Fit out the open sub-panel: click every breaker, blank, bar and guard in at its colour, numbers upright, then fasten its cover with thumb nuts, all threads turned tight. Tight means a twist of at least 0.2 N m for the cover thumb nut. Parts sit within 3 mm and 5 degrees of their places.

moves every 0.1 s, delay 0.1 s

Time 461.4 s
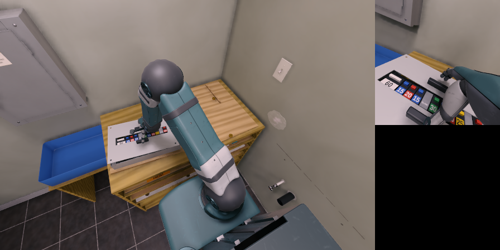C554 R432686374468594489470501595096t515478618i521617616m504619617e485557326 E476554

R501503500t500503501m500499500
Rt500512505i500493503m500495502
Rt500501500i500496503m500495503
Rt500502502i500496503m500496503
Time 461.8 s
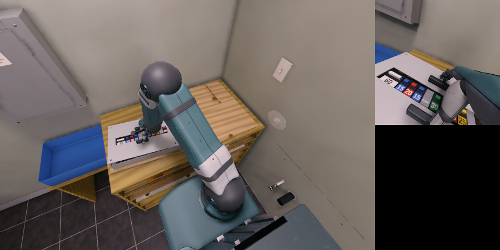C554 R432688374468594489470501596096t515479618i521614619m504616619e484559327 E476554

Ri500498502m500497503
Rt500501501i500495503m500496503
Rt500502501i500494503m500495503
Rt500506503i501498500m500494502
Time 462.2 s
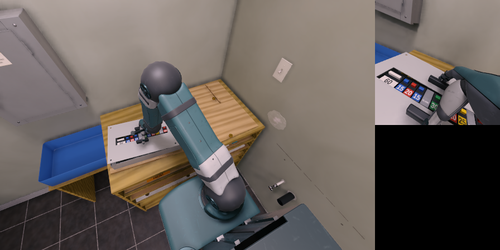C554 R432688374468594489470501596096t515481620i521611622m504611623e484559327 E476554

Rm500494501
Rt500505502i500501499m500494500
Rt500507501i500495502m500498500
Rt500519504i499486505m500493502
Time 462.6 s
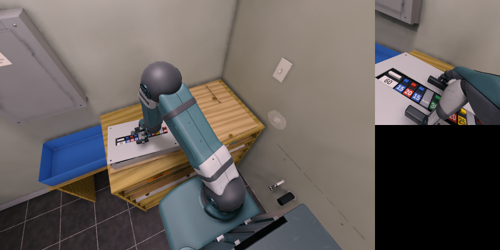C554 R432688374468594489470501596096t515484621i521608622m504606625e484559327 E476554

Rt501532504i499478505m500488501
Rt500533504i499478505m500486502
Rt500534504i499478505m500486501
hold
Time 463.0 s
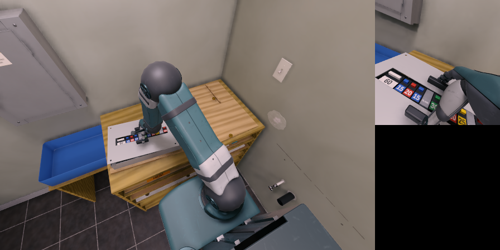C554 R432688374468594489470501596096t515486622i521606624m504606625e484559327 E476554

hold
R499498500
R500494500
R500491500
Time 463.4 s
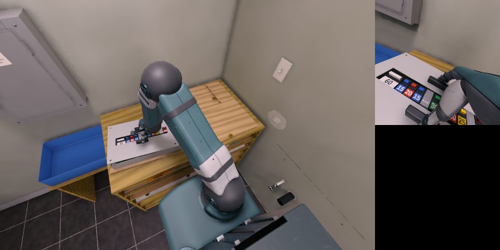C554 R432688374468594489470501595096t515487622i521607624m504606625e485559326 E476554

R500490500
hold
R501496501
hold
